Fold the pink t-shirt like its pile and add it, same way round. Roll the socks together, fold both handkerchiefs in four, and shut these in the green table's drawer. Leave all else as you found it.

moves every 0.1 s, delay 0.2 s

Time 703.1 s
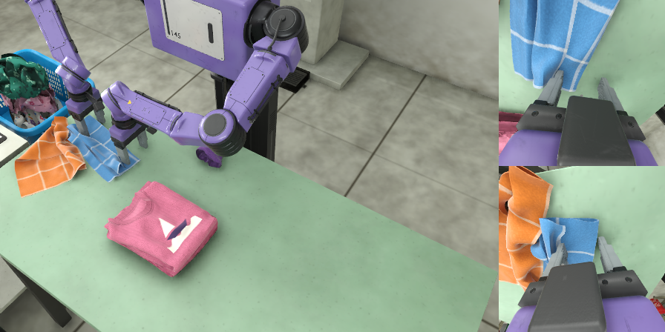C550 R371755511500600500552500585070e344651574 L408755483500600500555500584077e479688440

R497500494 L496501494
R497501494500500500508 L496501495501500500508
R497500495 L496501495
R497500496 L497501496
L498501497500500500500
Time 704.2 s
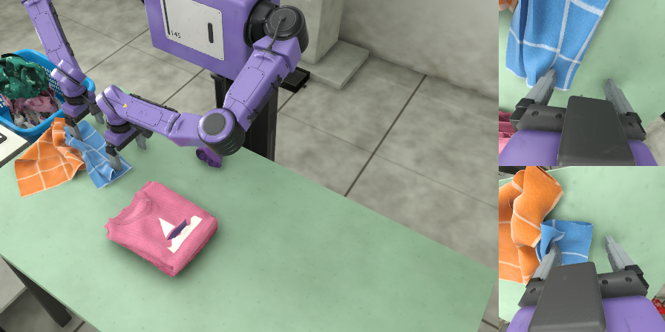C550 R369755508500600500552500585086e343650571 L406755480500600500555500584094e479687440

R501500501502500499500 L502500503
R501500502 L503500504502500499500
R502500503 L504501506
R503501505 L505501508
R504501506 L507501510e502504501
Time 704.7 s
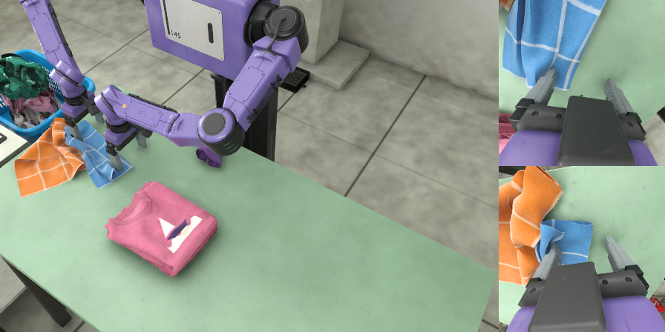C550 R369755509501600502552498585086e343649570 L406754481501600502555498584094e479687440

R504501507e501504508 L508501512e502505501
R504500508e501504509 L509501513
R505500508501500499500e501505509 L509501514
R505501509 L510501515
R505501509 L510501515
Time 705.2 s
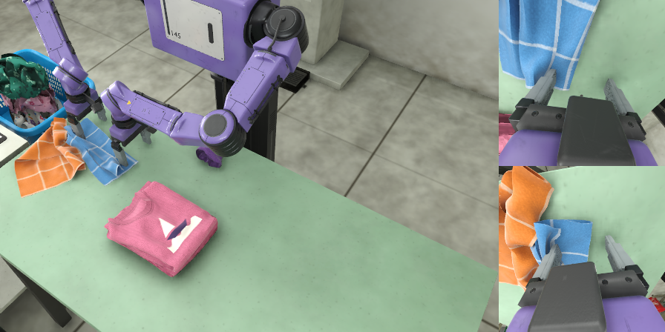C550 R371754512502600502552497585086e343650573 L410754486501600502555498584094e479688440

R505501509 L511501515
R505501509 L511501516
R506501510 L510501516e500504502
R505501510 L510501515e500505502
R505501509 L510501514e501505502
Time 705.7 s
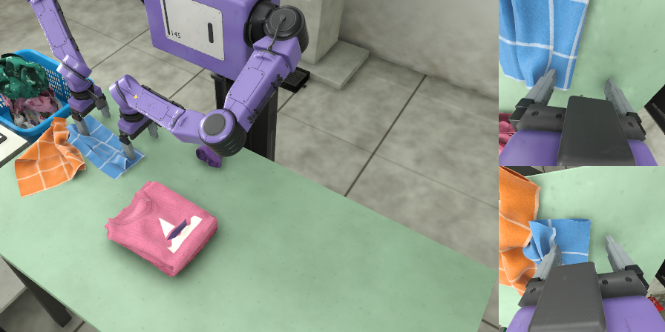C550 R373754516502600502552497586086e344652578 L414754493501600502555498584094e479688440

R504501508 L509501513
R503501507 L507501511
L505501507
hold
R501501501
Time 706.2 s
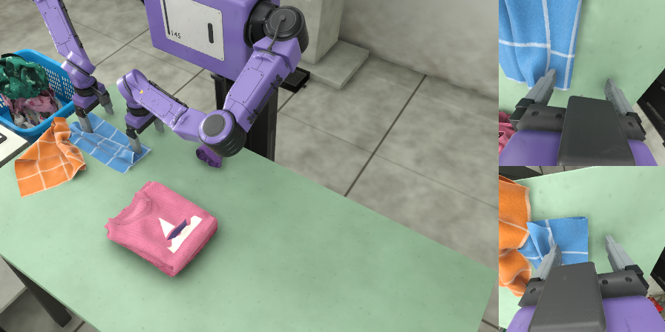C550 R375754519502600502552497586086e345654582 L418754498501600502555498584094e479689440

hold
hold
R501496501 L501496501
R502492502 L501492502
R502488502 L501488502
R501488502500500500492 L501487502500500500489
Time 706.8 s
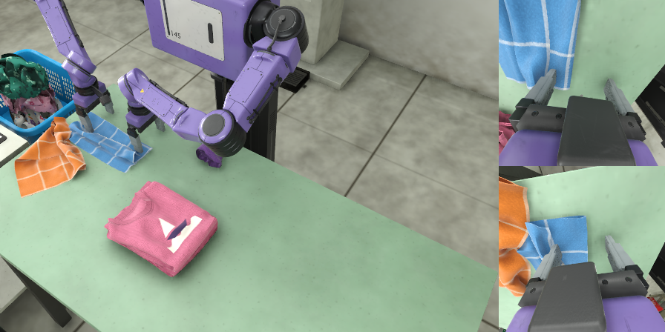C550 R376753519502600503552497585085e346654583 L418753498501600502555497584094e479688440

R501491501 L500491500
R499495500499500501486 L499495498499500500483e500499500
R498498499498499502500 L497498494497500502500e501501500
R496499497497499502487 L495499490495500503482
R496500496496499503500 L493500487493500504500
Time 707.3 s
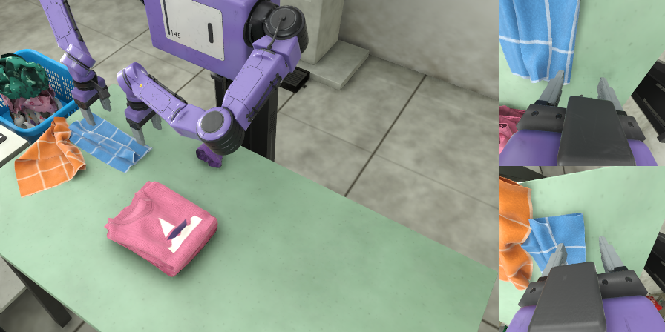C550 R375750520501600501552498586064e347655588 L418750498501600501555499584066e478686439

R494500495494499503487 L492500485492500505482
R494500494494498503500 L492500484492500505500
R494500494494498503486 L492499484492500505483e501498498
R495500495495498503500 L493500487493500504500
R497500497496499503500 L495501490495500504497
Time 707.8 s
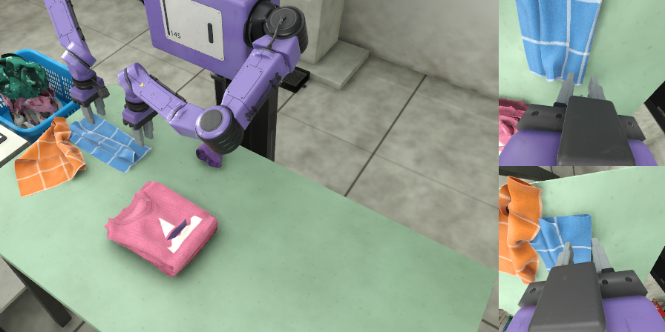C550 R373750517497600493549507587024e349658592 L414750491493599490554512583013e478684438

R498502498 L497502494
R499504499 L499504497
R500507499 L500507499
R500510500 L500510500
R500511500 L500511501
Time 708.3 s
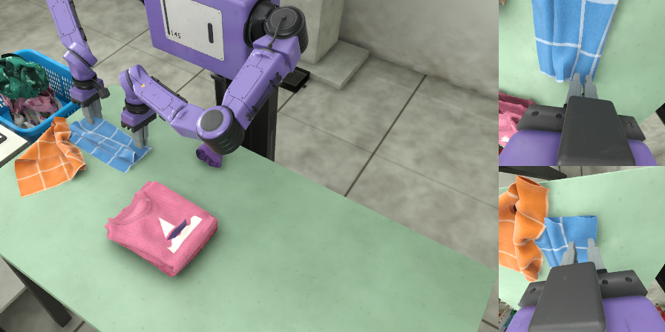C550 R372751517494599490548512587024e349658592 L413751489490598485554518582009e478685438

R500510500 L500510501
R501506500 L501507500
hold
hold
hold
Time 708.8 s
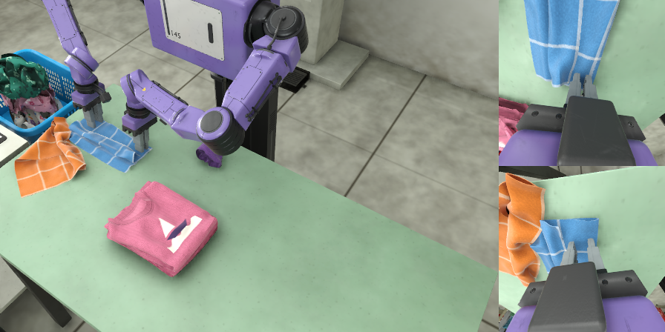C550 R372754517494599490548512587024e348657588 L413754489490598485554518582009e478686439

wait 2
R500502500500500500505 L500502499500500500508
R499502499 L500502499501500499500
R499502498501500499509 L499503498503500498507
R498502497502501498500 L498503496504500497500e504505500
R497502497502501498506 L497503495505500497507
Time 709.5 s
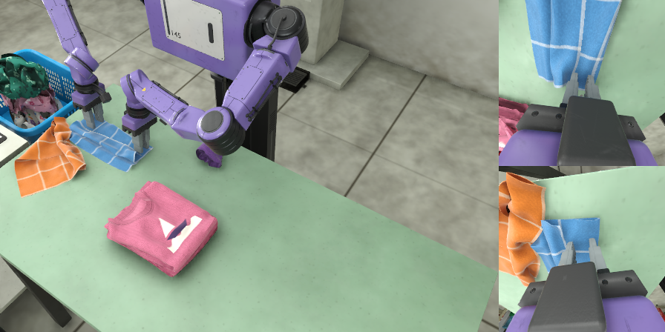C550 R372754516495599491548511587034e347656587 L413754488491599487554516583024e478686439

R497502496 L497503494504500497500
R497502496501500499506 L497503494503500498507
R497502495 L497502494502500498500
R497502495501500500506 L497502494501500499507
R497502495 L496502494501500499500
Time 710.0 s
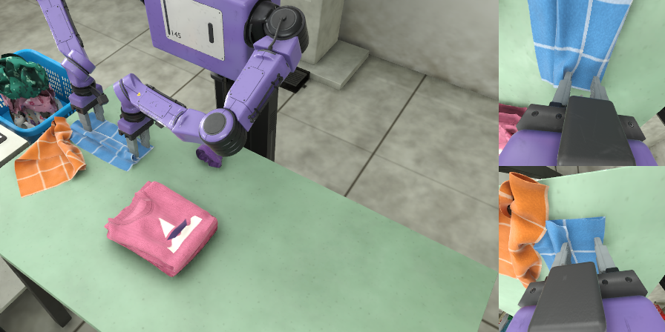C550 R371754515497600494549507587047e346654583 L412754487495600493555509583038e479687439

R497502495500500500505 L496502494501500500507
R496502496 L497502494
R497502496500500500500 L497502495
L498502496500499500500
hold
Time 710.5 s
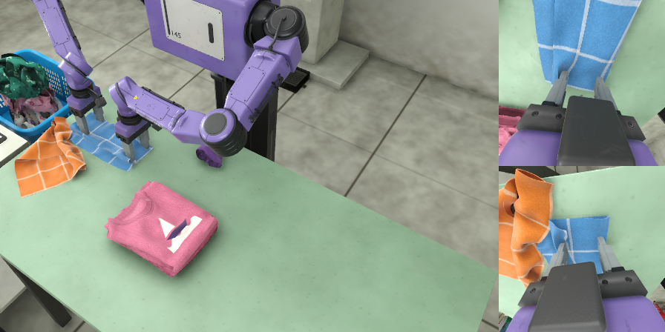C550 R370754513497600495549506587058e345652580 L411754485496600495555507583052e480687438

L499502498500500500500
hold
hold
R498501498499500500505 L499502498499500500504
R498501498498500500509 L499501497498500501509
R497501497498500501500 L498501496
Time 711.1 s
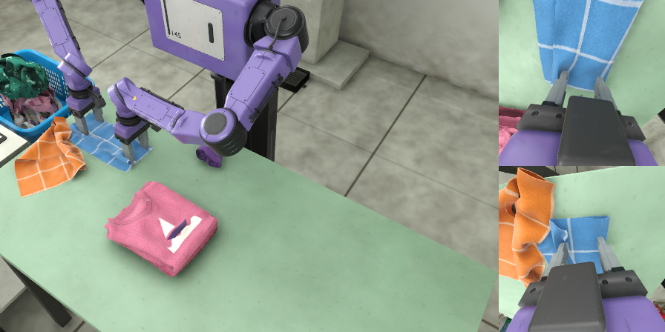C550 R370754513497600495549506587058e345652579 L410754485496600495555506583052e480686438

R497501497498500501505 L498501496498500502504
R497500496497500502500 L498501496498500501500
R497500496497500501504 L498501496497500501505
R498500496497500501500 L498501496
R498501497498500501500 L498501497498500502497
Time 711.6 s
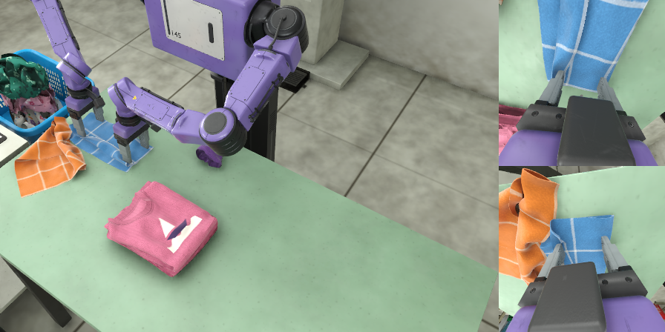C550 R369754512496600493549508587076e345652580 L410754483495600493555508583070e479686438

Le503504500
hold
hold
hold
hold
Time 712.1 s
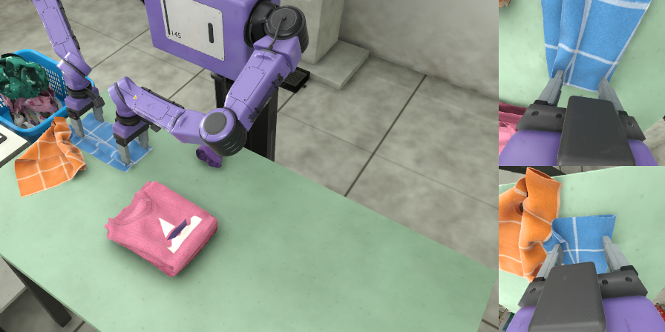C550 R369754511495600492549509587076e345652580 L409754483494599492555511583068e480686438

hold
R499500499496500502500 L500500498496500502503
R499499499493500504500 L500499499493500504500
R499498500491500505500 L500498500491500506497
R499497500490500505494 L500498500491500506495
R500498500492500504500 L500498500492500505500
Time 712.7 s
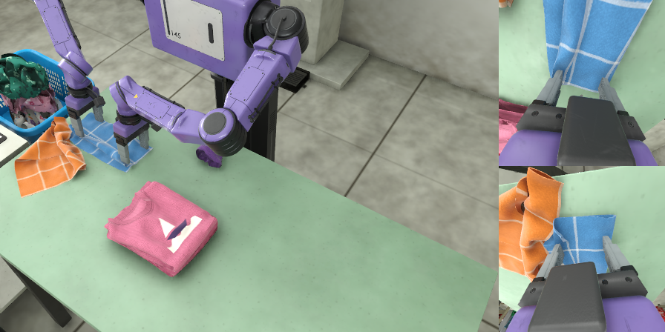C550 R369753511493599487549514586076e346654585 L409753483491599487554516582071e479685438

R500499501494500503491 L501499500494500503492
R501500502496500502500 L501501501
R503501505498500502489 L502501503498500501492e500503502
R504502507498500501500 L503502505
R504502507499500501490 L504501506499500501493
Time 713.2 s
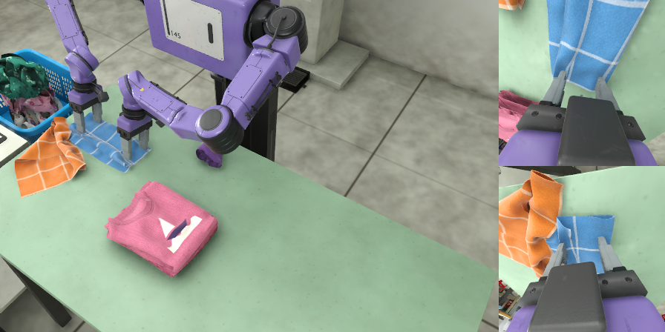C550 R369752512488597478548525584050e350659593 L409752483486597478553526581049e478684439

R504502507 L504502505
R504502506 L503502504
L502502503
hold
hold
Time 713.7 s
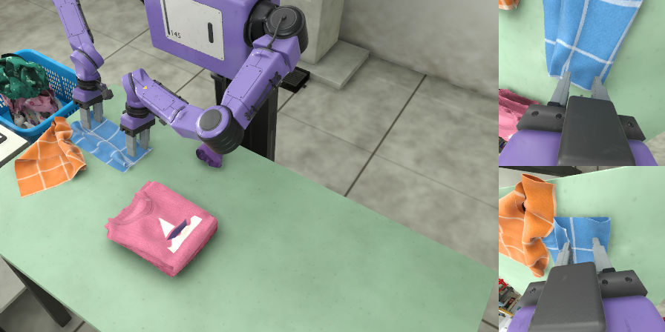C550 R371753514487596477547527584040e352661597 L411753485485596477553528580042e478685439

hold
R499499501 L500500500
R499497501 L500497500
R499494500 L500495500
R500493499500500500497 L500493499500500500497
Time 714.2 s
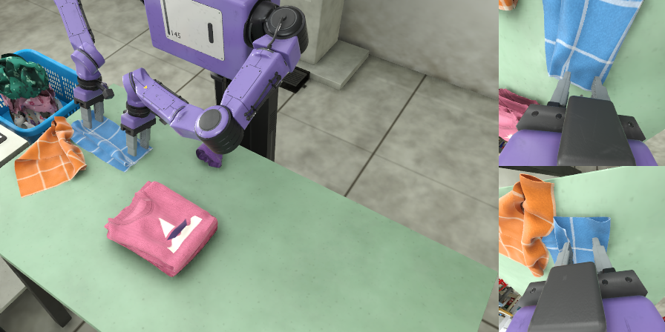C550 R371753515487596477547526584040e353662598 L411752486485596477553528580042e477685439

R500495498501500499500 L499496498502500499500
R500498498503500498497 L498498496504500498497
R500501497507501496500 L495501493507499496500e504504499
R501502496510501495497 L493502492510500494497e505505499
R501502495511501494500 L492503491511500493500e504505500
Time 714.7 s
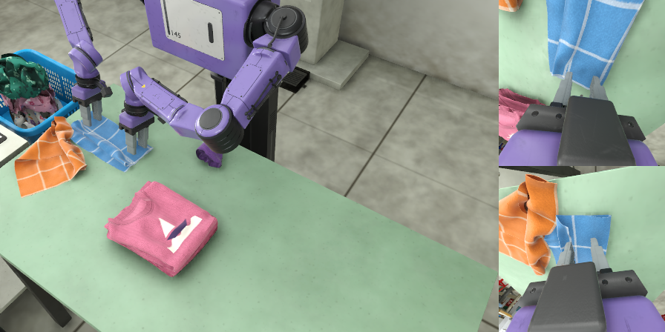C550 R371751514489597480548522585034e352661596 L410751485487597481553523581036e478684438

R501502495509501495500 L493502491510500494500e502503500
R501502497506501496500 L495503494506500496500e501503501
R501504499 L497504497503500498500
R501505500 L499505500
R500506500 L500506500
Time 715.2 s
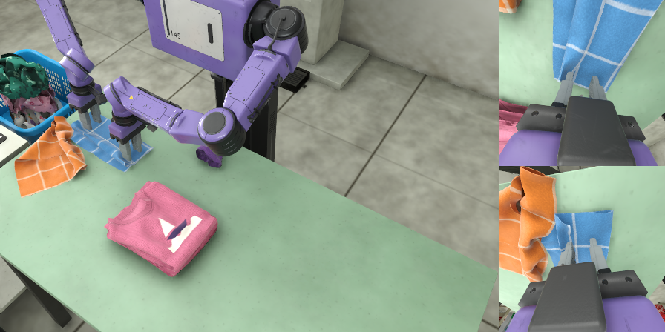C550 R371752513496600493550508586031e345653582 L407752481495600493555508583033e479686438

R500506500 L500506500
R500506500 L500506500
L500504500500500500497
L501502500500500500508
R500502500
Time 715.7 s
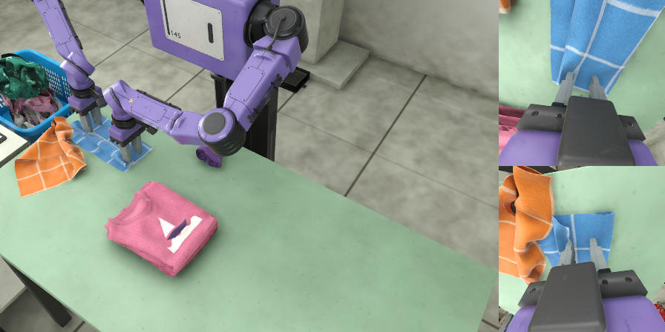C550 R371754513496600493550508586031e345652580 L407754481496600494555508583030e479686439

hold
hold
R500502500500500500500
hold
hold
hold
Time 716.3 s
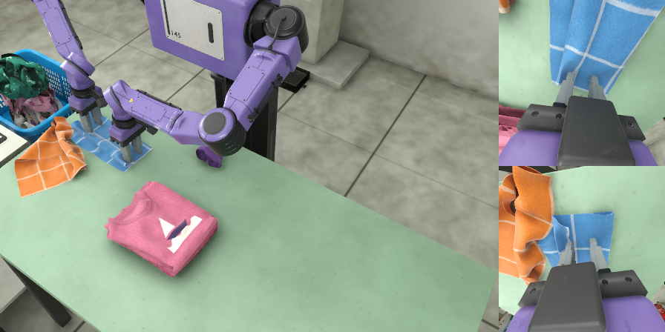C550 R371754513496600493550508586031e345652579 L407754481496600494555508583031e479686439

R500502500501500499504 L500502499501500499506
R499502499
R499502499501500499505 L499503498501500499504
R498502498 L498502497
R498502497501500500505 L498502497500500500505
R497502496 L497502496500500500500
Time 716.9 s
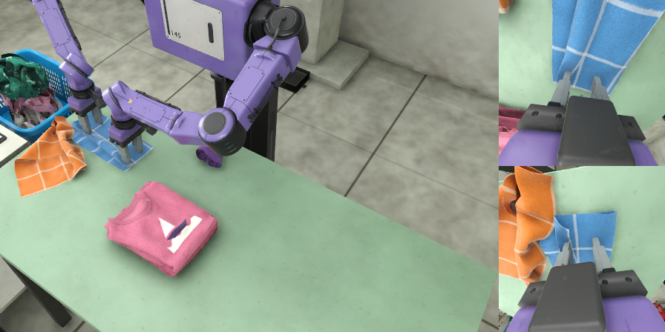C550 R371754512497600494550506586040e344652578 L407754481497600495555506584041e479686439

R497502496501500500505 L497502496500500500505
R497502496 L497502495
R497502497500500500505 L498502496500500500504
R497502497 L498502496
R497502497500500500504 L498502496500500500505
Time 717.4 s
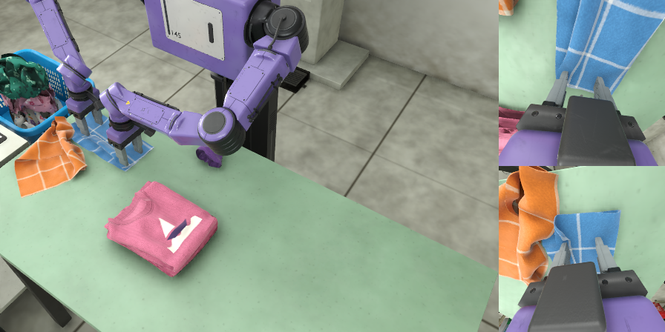C550 R370754511497600496550505586055e344650575 L406754480497600496555505584055e479686439

R497502496 L498502496e502504501
R497502496499500500505 L498502496500500500505
R497502496 L498502496
R497502497499500500505 L498502496499500501504
R497502497 L498502496499500501500
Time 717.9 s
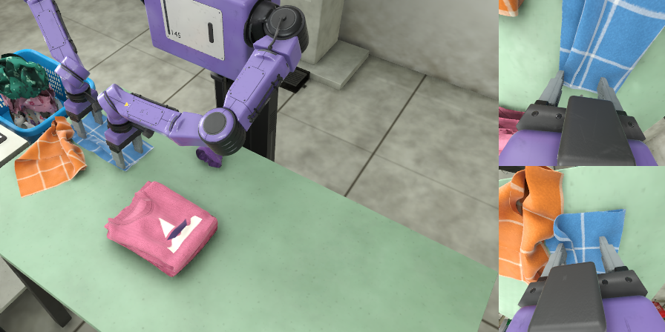C550 R370754510498600497550504586065e344650574 L406754479498600497555504584066e479687439

R497502497500500500505 L498502496499500500505
R497502496 L497502495
R497502496500500501505 L497502496500500500505
R497502496 L497502496
R497502497499500501504 L498502496500500501504
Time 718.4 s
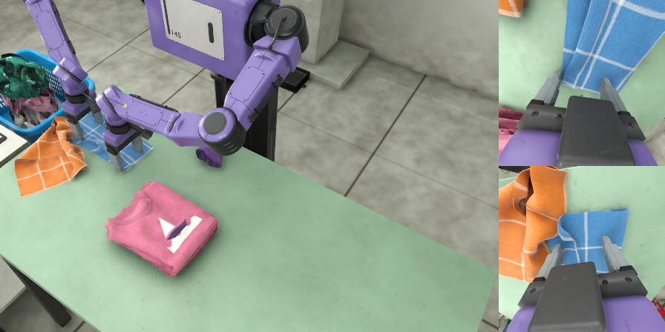C550 R369754508499600497550503586080e343649571 L405754477498600497555504584080e479686439

R497502497499500500500 L498502496
R497502497499500500505 L498502496499500500505
R497502496 L497502496
R497502496499500501505 L497502495499500500505
R497502496
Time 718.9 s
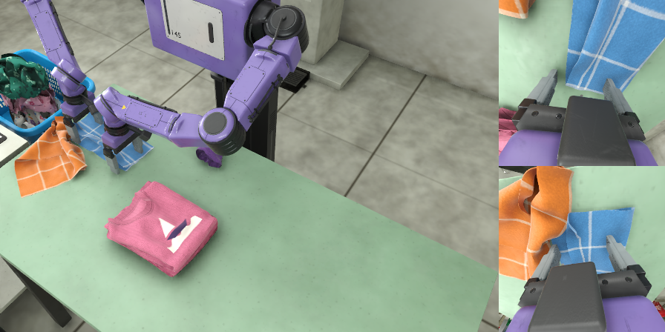C550 R368754507499600497550503586089e343649570 L404754476498600498555503584089e478686439

R497502497 L498502496
R498502497499500500500
hold
hold
hold
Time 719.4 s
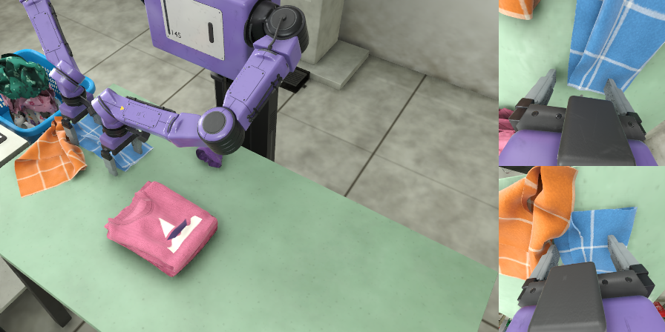C550 R368754506499600497550503586094e343648569 L403754475499600498555503584094e478686439

R499497500 L500498499
R499493500 L500495499
R500489501 L500491499e501498498
R501487501 L500489500
R502488502 L500490500
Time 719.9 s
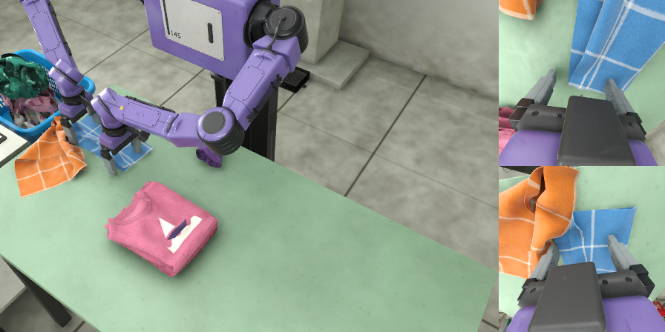C550 R367753506499600497550504586094e343648571 L403753475498600497555503584094e478685439

R501491502500500501485 L500492500500500501484
R501496504 L501496501500502500500
R500498506500500500487 L503498503500504500487
R499500510 L506500505500506500500
R499500513499500500487 L509500507500508500486
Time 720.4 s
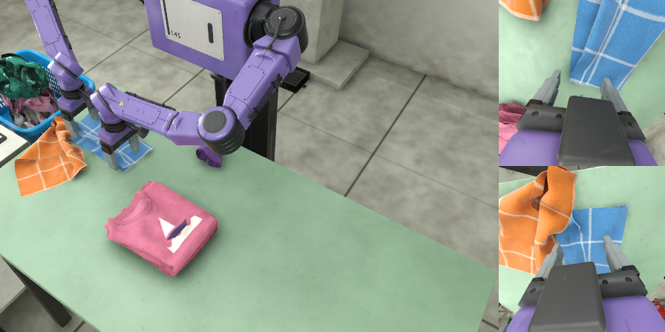C550 R368749507498600496550504586066e344648575 L403750475498600497557504582065e479684438

R499500515499500501500 L511501509500510500500
R499500516499500501486 L511501510500511500487e505504498
R498500515 L511501510500511500500e505505499
R498501514500500501487 L510501509500510500486
R499501511 L508502507500508500500
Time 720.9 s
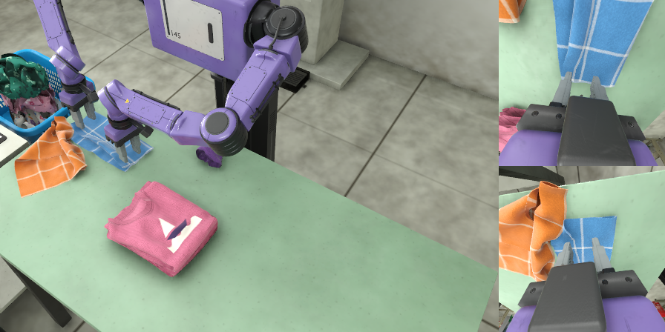C550 R367749514498600495550506586039e347654587 L408750479497600497568504573038e481685437

R500501509 L506503505500506500500
R500502505500500500500 L504503503500504499500
R499505502 L502504501
R499509500 L501507500
R500512500500500500497 L500510500
